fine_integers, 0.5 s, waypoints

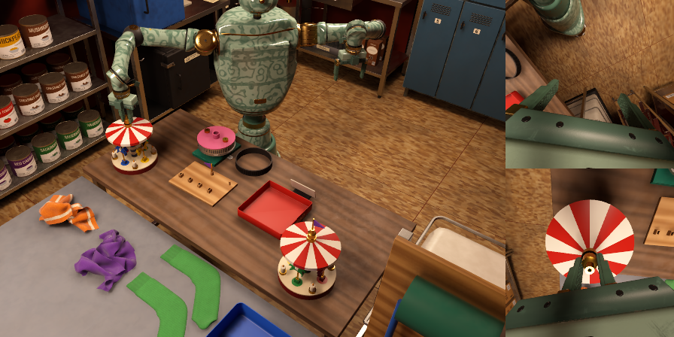R 315 -614 227, -1 0 -100, 49 87 -1, 26. L 326 358 342, 0 0 -100, 0 100 0, 110. Base. Camera 2010 -399 1352, -74 15 -65, 19 98 1
31480,-61448,22722,-8000,-30335,71,2578,32583,35791,34163,10,31414,2,11000,0,0,0

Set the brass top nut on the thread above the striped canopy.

31617,-61451,22381,-15945,-26988,64,1609,32664,35698,34169,10,31422,10,11000,1,-3,0
